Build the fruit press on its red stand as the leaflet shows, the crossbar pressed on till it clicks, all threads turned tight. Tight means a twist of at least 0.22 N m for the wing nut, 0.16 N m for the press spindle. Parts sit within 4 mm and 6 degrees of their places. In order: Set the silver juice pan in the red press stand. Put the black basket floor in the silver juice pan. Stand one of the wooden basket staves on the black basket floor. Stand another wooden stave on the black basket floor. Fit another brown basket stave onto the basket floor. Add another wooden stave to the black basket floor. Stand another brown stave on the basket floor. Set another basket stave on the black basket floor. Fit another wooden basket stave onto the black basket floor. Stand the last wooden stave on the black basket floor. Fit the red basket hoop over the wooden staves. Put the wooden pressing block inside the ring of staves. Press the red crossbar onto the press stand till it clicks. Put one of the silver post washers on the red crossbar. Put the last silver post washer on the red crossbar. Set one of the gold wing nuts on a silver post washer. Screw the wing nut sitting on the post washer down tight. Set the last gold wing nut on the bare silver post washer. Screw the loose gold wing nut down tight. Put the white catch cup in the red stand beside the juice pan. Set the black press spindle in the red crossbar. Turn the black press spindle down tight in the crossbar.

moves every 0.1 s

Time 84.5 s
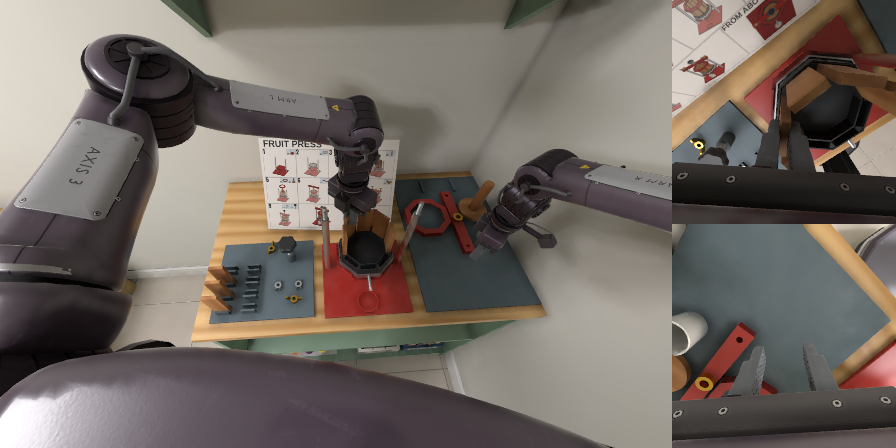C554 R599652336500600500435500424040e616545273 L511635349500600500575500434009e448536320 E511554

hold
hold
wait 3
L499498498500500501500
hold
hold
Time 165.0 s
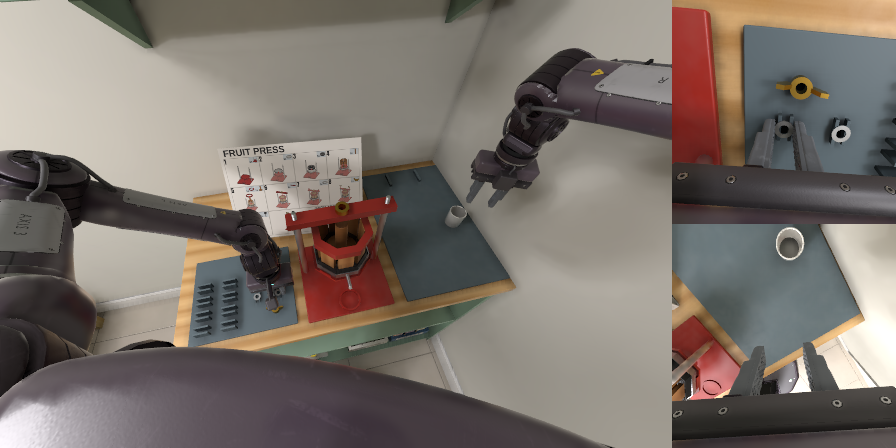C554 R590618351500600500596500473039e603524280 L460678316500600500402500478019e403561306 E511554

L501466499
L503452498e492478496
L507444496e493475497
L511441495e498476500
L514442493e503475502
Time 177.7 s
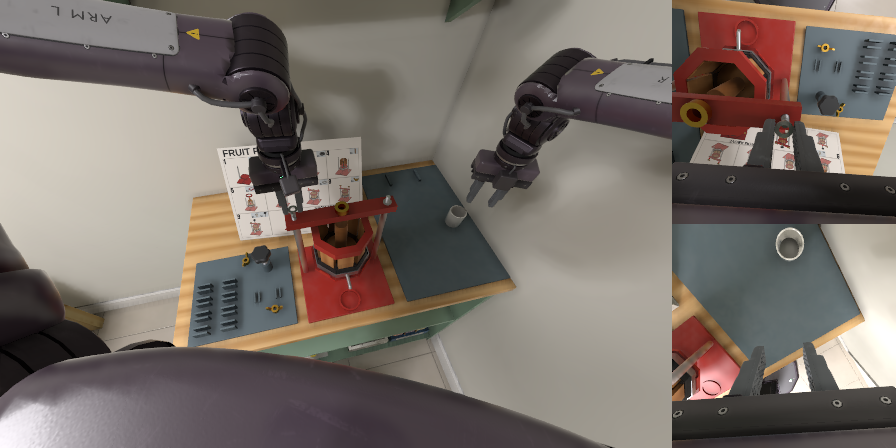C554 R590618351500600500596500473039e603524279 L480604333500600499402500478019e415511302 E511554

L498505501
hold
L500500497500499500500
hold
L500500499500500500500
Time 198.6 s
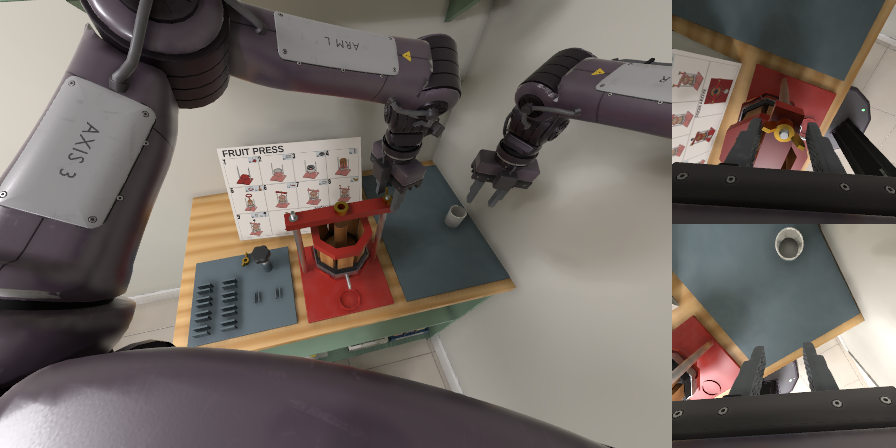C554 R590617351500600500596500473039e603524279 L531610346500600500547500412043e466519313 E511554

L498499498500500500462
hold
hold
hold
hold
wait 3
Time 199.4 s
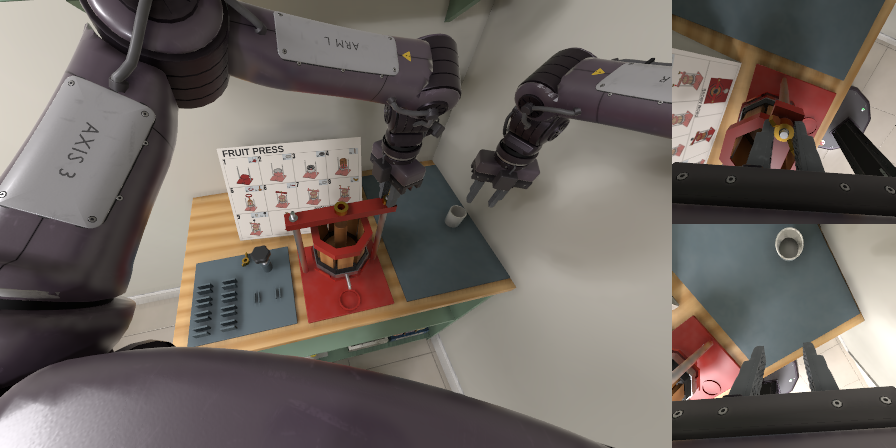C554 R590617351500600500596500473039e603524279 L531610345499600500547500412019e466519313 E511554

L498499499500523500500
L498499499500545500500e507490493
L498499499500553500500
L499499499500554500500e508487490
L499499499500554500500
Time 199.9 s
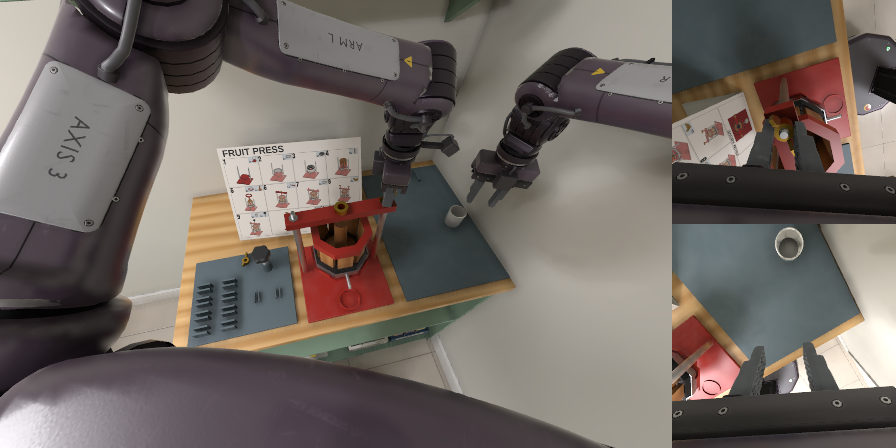C554 R590617351500600500596500473039e603524280 L531610346500600500474500403019e468514309 E511554

L498499499500554500500
L498499499500553500500e505495495
L498499499500553500500e503500499
L498499499500554500500e503502500
L498499499500554500500e503503501
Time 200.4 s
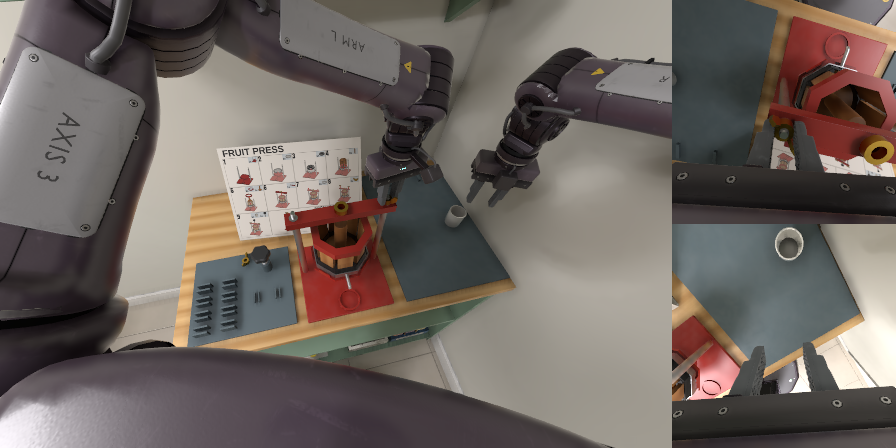C554 R590617351500600500596500473039e603524280 L531610346500600500404500472019e469510307 E511554

L499499499500553500500e503502500
L499499499500551500500e503502500
L499499499500540500500
L498499499500481500500e503503501
hold
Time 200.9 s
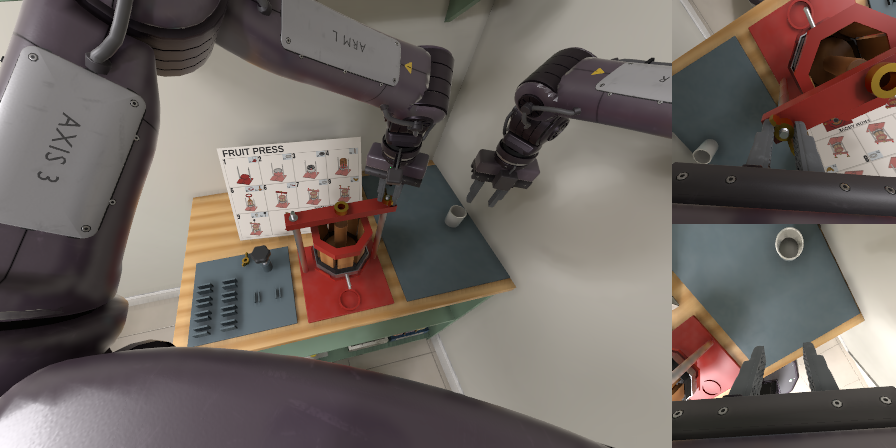C554 R589617351500600500596500473039e603524280 L531610346500600500402500522020e469510307 E511554

hold
hold
hold
L498499498500508500500
L498499498500515500500
L498499498500519500500e503503501
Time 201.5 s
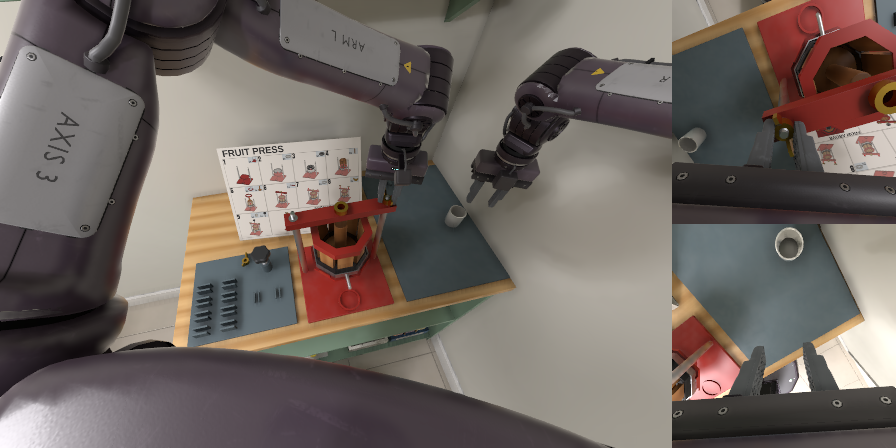C554 R589617351500600500596500473039e603524279 L531610345500600500403500522019e469510306 E511554

L498499499500519500500
L499499499500512500500
L499499499500505500500
hold
hold
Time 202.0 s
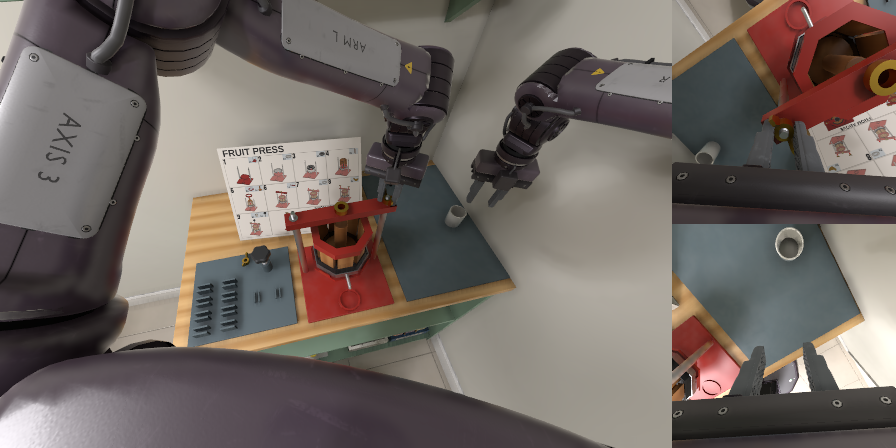C554 R590617351500600500596500473039e603524280 L531610346500600500408500538020e470510306 E511554

L498499499500510500500e501504502
L498499499500516500500
L498499499500513499500
Le501504502
L498499499500505500500
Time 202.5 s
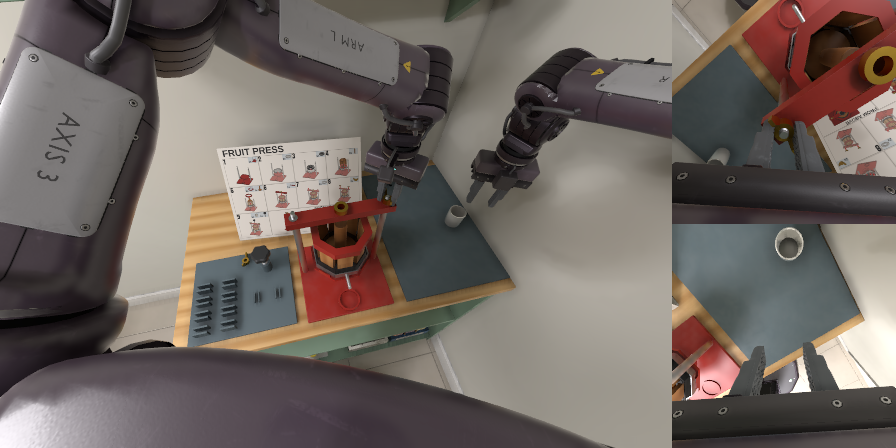C554 R589617351500600500596500473039e602524280 L531610346500600500413500549020e469510307 E511554

hold
L498499499500504500534
hold
hold
hold
hold
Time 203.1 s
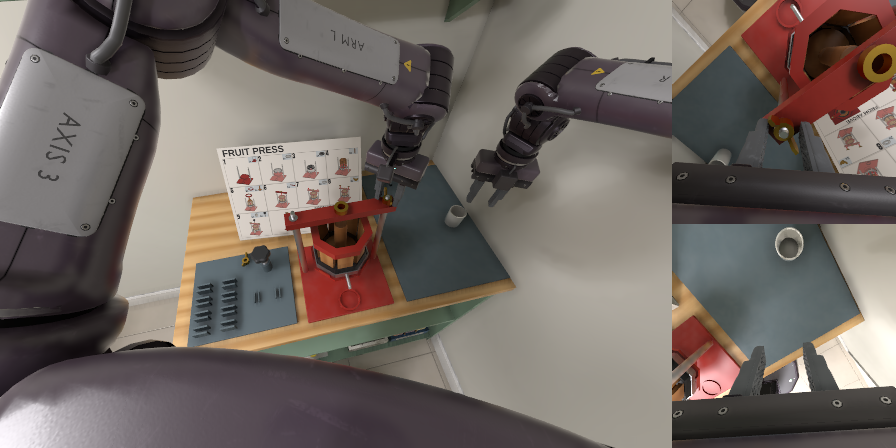C554 R589617351500600500596500473039e603524280 L531610346500600500414500551040e469510307 E511554

hold
L499500498
hold
hold
hold
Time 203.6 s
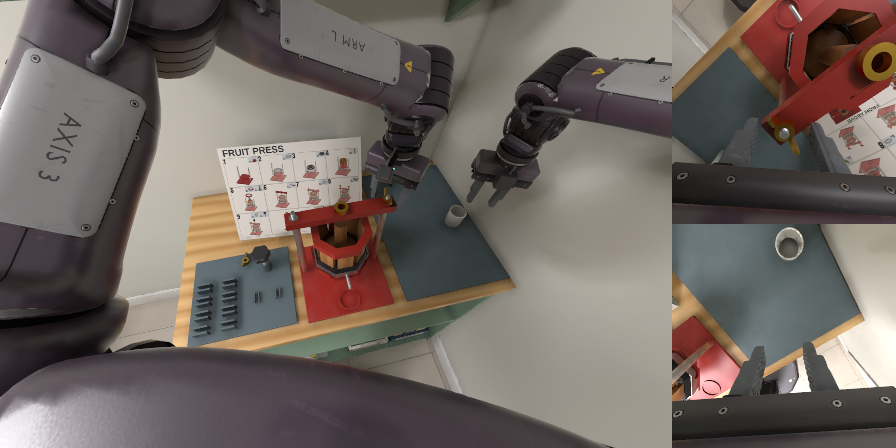C554 R590617351500600500596500473039e603524280 L531610345500600500415500552054e469510307 E511554

L498482499500501500500
L494465500501503499507
L478466506501507499500
L459479511501511499500
L449497515501513499500e461499508
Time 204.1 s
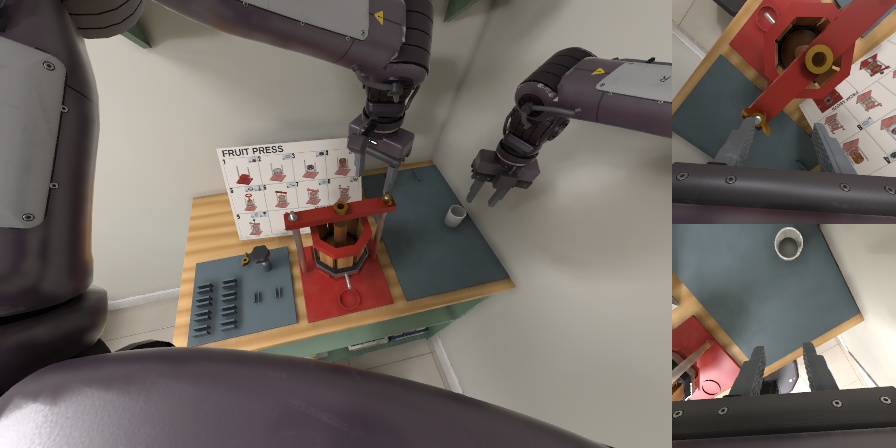C554 R589617351500600500596500473039e602524280 L519597350501600502422500563061e460502304 E511554

L446513517501513499500e456516518
L446522518501513499500e454525519
L447523517501513499500e456527515
L448522515501513499500e457529511
L447522513501513499500e460527506
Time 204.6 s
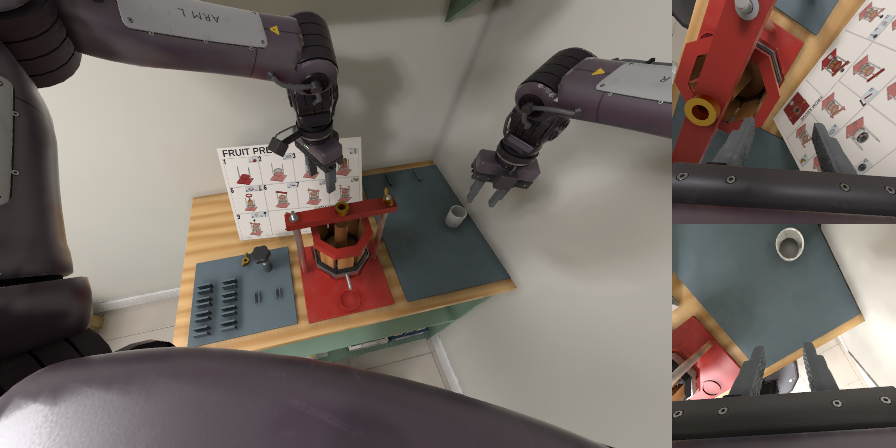C554 R590617351500600500596500473039e603523279 L491609359505600503440501580061e434514311 E511554

L447524509501513499500e461526502
L447525506501513499500e460527498
L447527499501513499500e459527493
L448527492501513499500e459526488
L450527485501513498500e460527484
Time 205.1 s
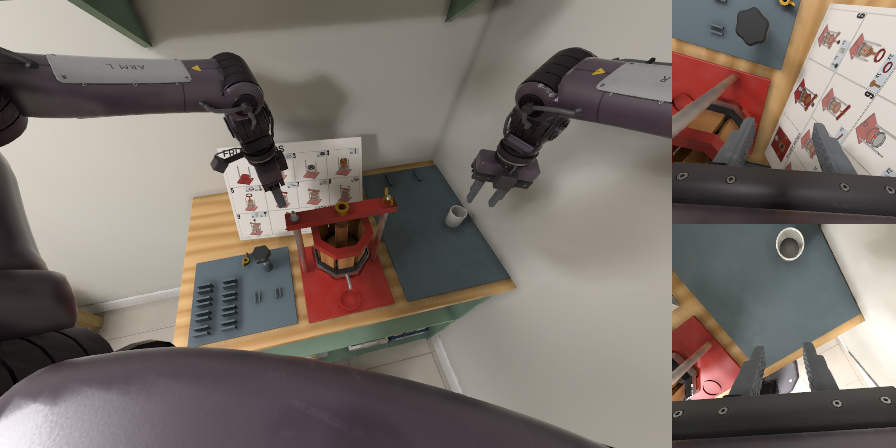C554 R590617351500600500596500473039e603524279 L465622360507600503459500591061e410528307 E511554

L452527480501513498500e461525479
L454527476501513499500e466523477
L455528475500513499500e468522474
L459533475500513498500e472526474
L463538477500513498500e479524478
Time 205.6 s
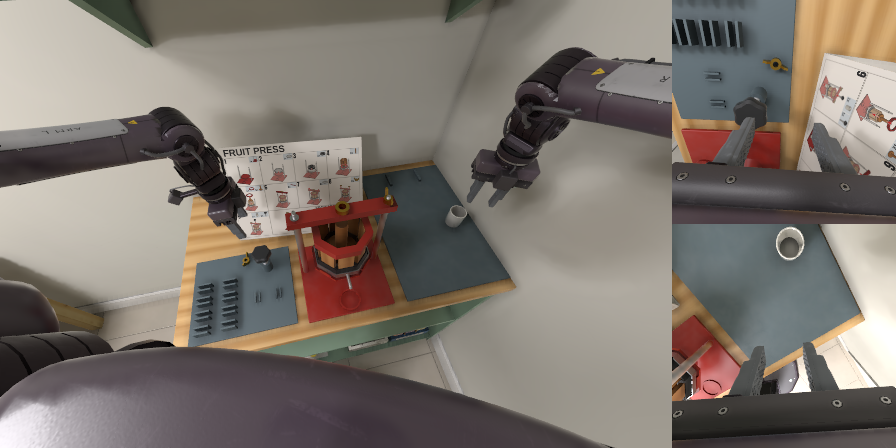C554 R590617351500600500596500473039e603524280 L438642347512599501486501599061e389542292 E511554

L471545481500513499500e490520489
Re497502503 L481550486500512499500e498519499
L492547491500511499500
L500538495501508499500
L502521497501504500500
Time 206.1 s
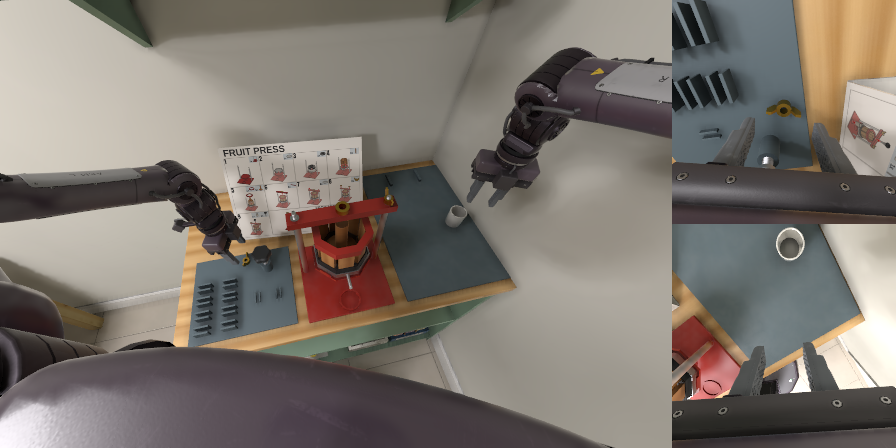C554 R590617351500600500596500473039e603524280 L431666341514599499505501600061e388551291 E511554

hold
hold
hold
L500499499
hold
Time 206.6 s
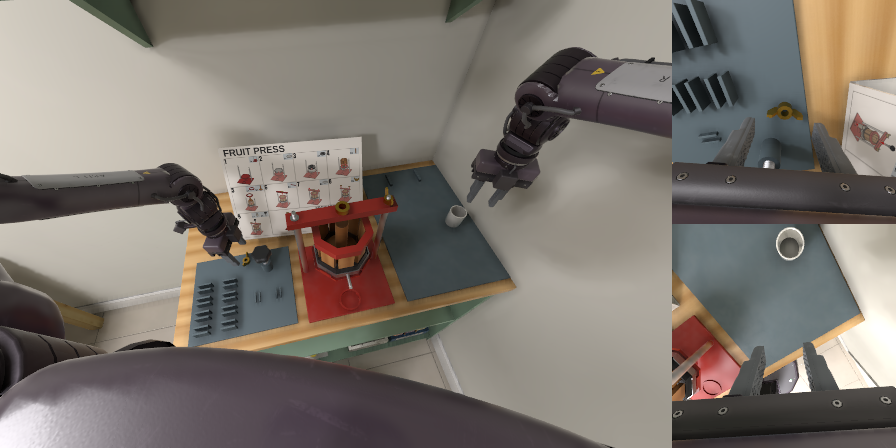C554 R590617351500600500596500473039e603524280 L431666341514599499505500600061e388552291 E511554

L502499500
hold
L502499499
hold
hold
hold
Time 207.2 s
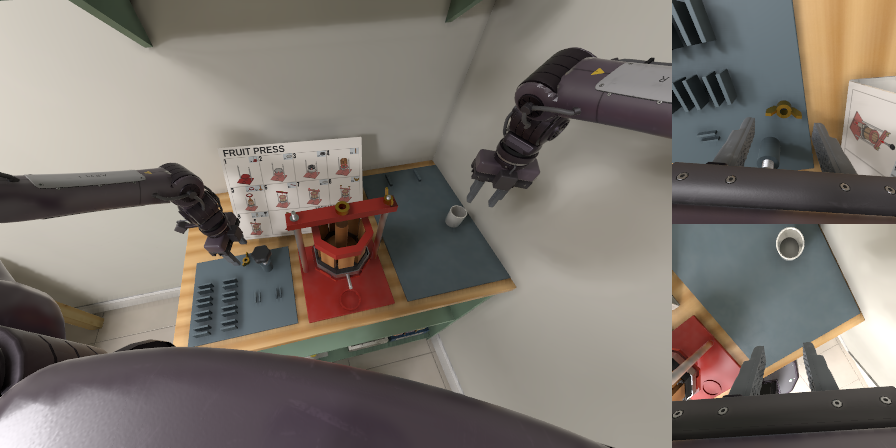C554 R590617351500600500596500473039e603524280 L431666342514599499505500600061e388552292 E511554

L501506499
L503512499
L504516498500501500500
L504517499
L503514499
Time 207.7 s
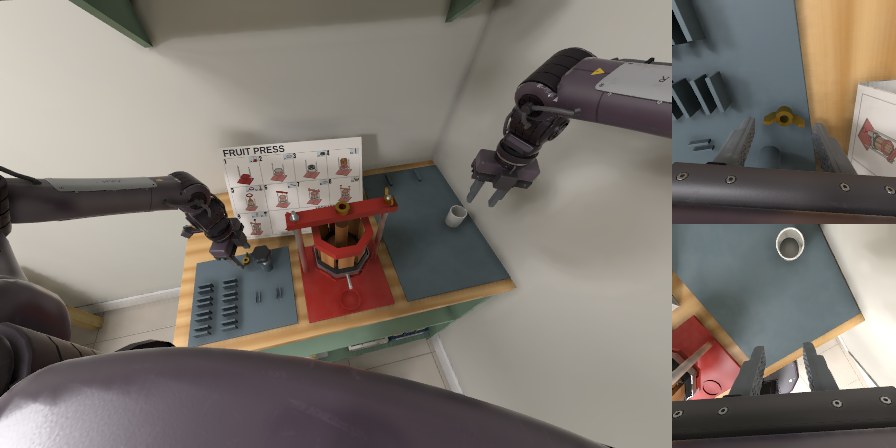C554 R590617351500600500596500473039e603524280 L432673341514599499506501600061e391555295 E511554

L502509498
L501504498
L501501498
hold
L501499500500500500473
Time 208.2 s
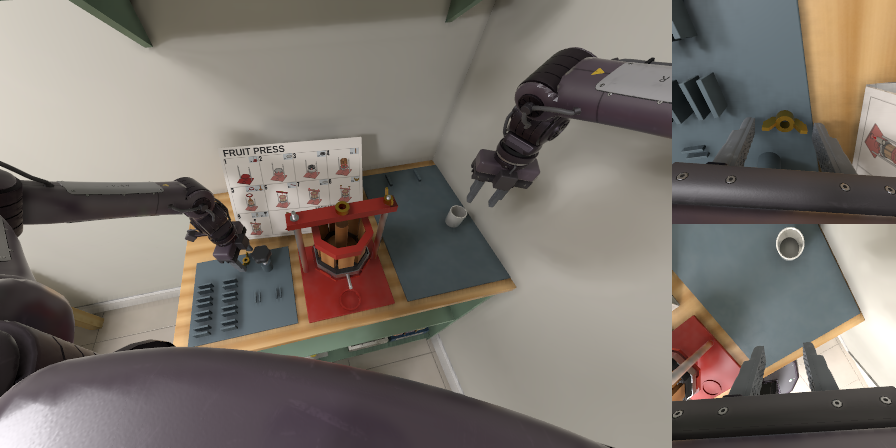C554 R590617351500600500596500473039e603524280 L433676341514599499506500600061e392556296 E511554

hold
L500499499
hold
hold
hold
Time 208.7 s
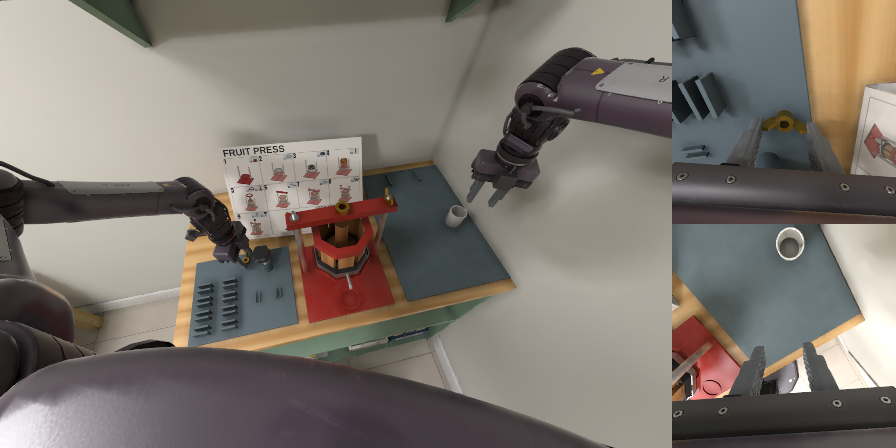C554 R590617351500600500596500473039e603524280 L433676341514599499506501600045e392556296 E511554

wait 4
L501498498
hold
hold
hold
L498483499500498500500
L496465500500495500500
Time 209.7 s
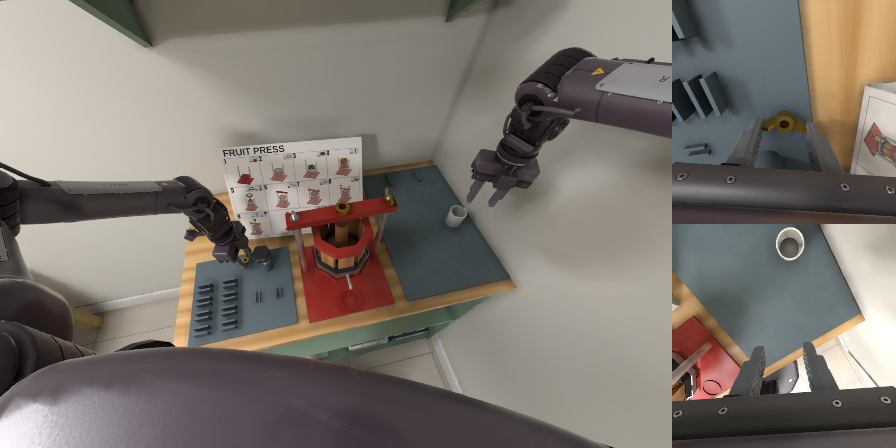C554 R590617351500600500596500473039e603524279 L433673341514599499505501600045e391555294 E511554

L495451500500491500500
L495443499500489500500
L500439501500488500500
L508440502500487500500
L519443504499487500500e502485502
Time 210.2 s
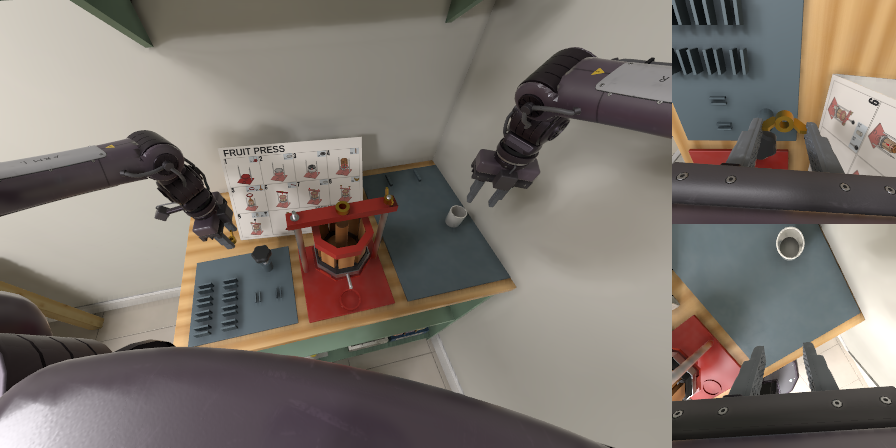C554 R590617351500600500596500473039e604524280 L432643343514599503484499599045e383548283 E511554

L528447506499487500500
L536451507500487501500
L542456506500488500500
L545459507500488500500e524474527
L546460507500487500500e529466527
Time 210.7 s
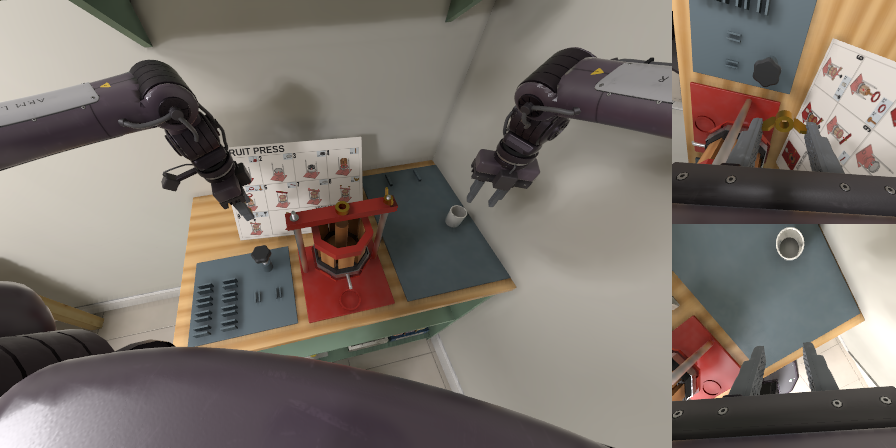C554 R590617351500600500596500473039e603524280 L452617346513599505461500592045e390538292 E511554

L546460506500487500500e533462524
L546461502500488500500e535461519
L544464492500487500500e531465512
L540470479500487500500e526468505
L527484468500489499500e513481500
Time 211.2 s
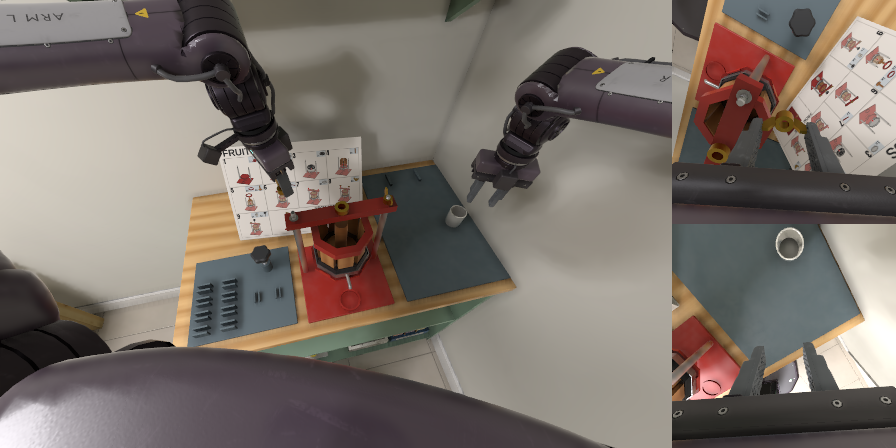C554 R590617351500600500596500473039e603523279 L476597344511599509440500580045e405518299 E511554

L514499464500491499500e502495499
L505508475500494499500
L501510489
L500507497499499500500
hold
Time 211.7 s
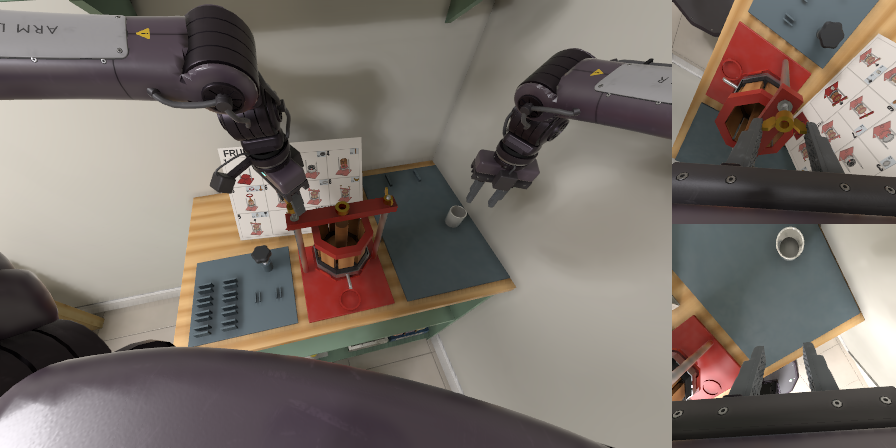C554 R590617351500600500596500473039e603524280 L480600334510599509432500574045e406517299 E511554

hold
hold
hold
hold
L499500499
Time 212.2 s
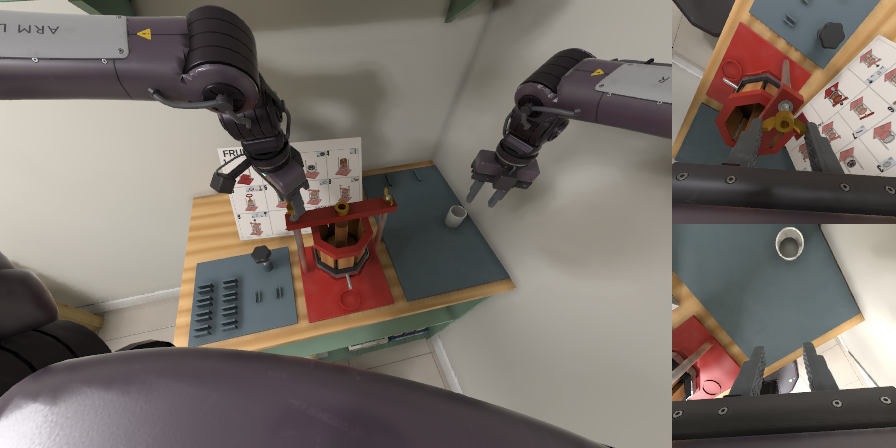C554 R590617351500600500596500473039e603524280 L480600334510599509432500574045e405517299 E511554

hold
L499500499
hold
hold
hold
L500500499
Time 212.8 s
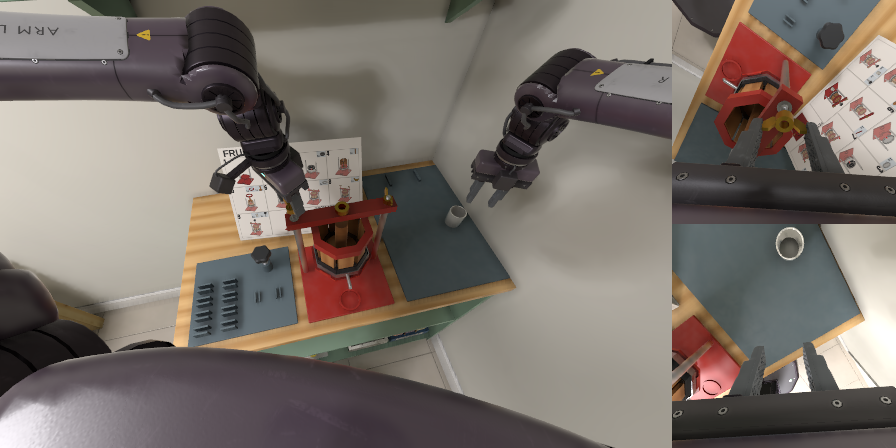C554 R590617351500600500596500473039e603524280 L480600334510599509432500574045e405518299 E511554

L501501499
L501502499
L501503499
L500504499
L500504499
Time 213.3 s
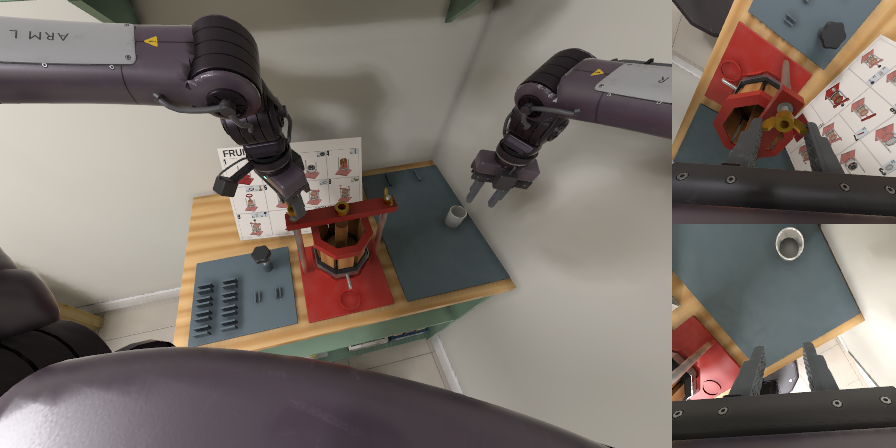C554 R590617351500600500596500473039e603524280 L480602334510599509432500574045e405518300 E511554

L500504499
L499504499
L499503498
L500503498
L500503499
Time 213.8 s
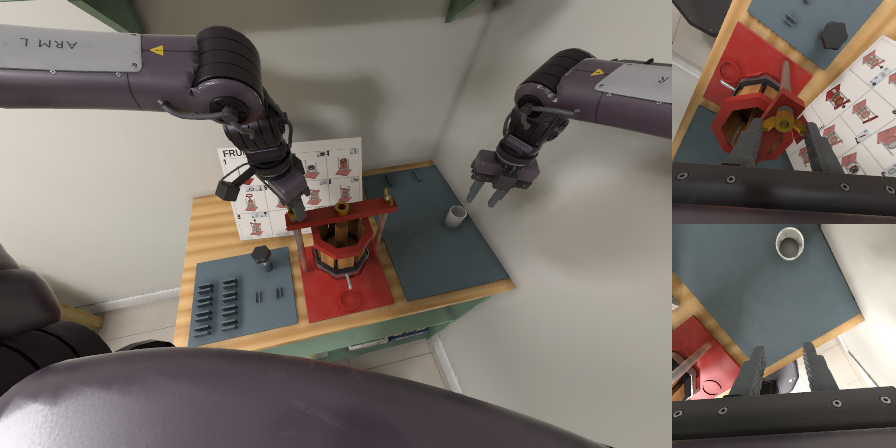C554 R590617351500600500596500473039e603524280 L480605334510599509432500574045e405519301 E511554

hold
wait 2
L500500498
L500502498500504500500
L500502498500522500500
L500500498500541500500e501497499
